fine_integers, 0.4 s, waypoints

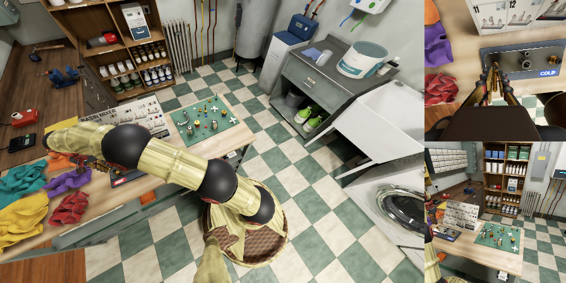R 495 597 126, 0 -1 -100, 0 -100 1, 13. Base. Camera 39 176 859, 46 -20 -86, -38 -93 1
49519,59687,12588,31364,-17,-23,1273,0,0,0

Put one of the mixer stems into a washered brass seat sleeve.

49502,59660,11580,31401,-15,-42,701,7,10,2
